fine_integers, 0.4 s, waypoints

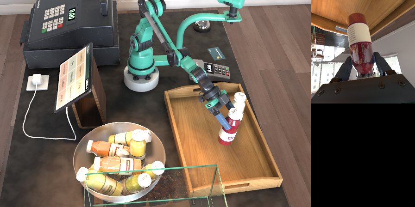R 427 254 203, 57 55 -61, -72 69 -5, 48. Camera 1236 -85 1147, -69 8 -72, 10 100 2
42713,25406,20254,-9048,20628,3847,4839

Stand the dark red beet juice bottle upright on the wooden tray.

39569,32592,16058,-9397,19900,4996,3897
